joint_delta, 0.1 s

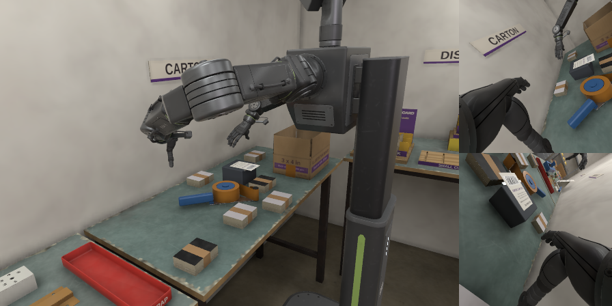R joints 72 52 -97 73 123 -43 -95, 576 -267 118, 31 -4 -95, 3 100 -3, 81, tips 11 -30 91, 18 108 92, 3 109 92, -10 110 89, -26 105 70. L joints 56 94 -76 116 138 -28 -67, 434 313 250, 22 -26 -94, -60 72 -35, 81, tips 12 29 91, 18 -107 92, 3 -108 94, -11 -108 90, -25 -103 72. Torso joints 818. Base. Camera -259 926 531, 58 -76 -30, -80 -59 -4

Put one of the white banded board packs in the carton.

R515415460511451561598500t501499498i500503498m500500499r500502499l500501499 L500500499500502500498500t500500500i500500500m500500499l500500500 B500500500
